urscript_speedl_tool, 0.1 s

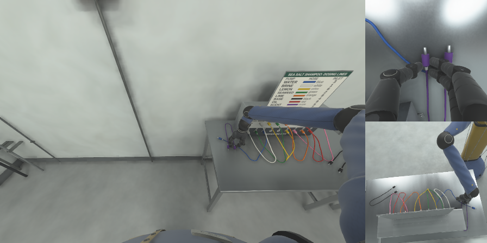R 448 873 629, 0 100 -2, -96 1 29, 13, tips 0 -19 177, 15 17 179, -15 17 178. Base. Camera 1746, 0 68 73, 100 0 0

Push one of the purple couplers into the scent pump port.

speedl(in_tool([0.000, 0.000, 0.000, 0.00, 0.00, 0.00]), a=5)
rq_move(235)
set_thumb([0.000, 0.000, 0.000])
set_index([0.000, 0.000, 0.000])
set_middle([0.000, -0.014, 0.001])
set_base([0.000, 0.000, 0.00])
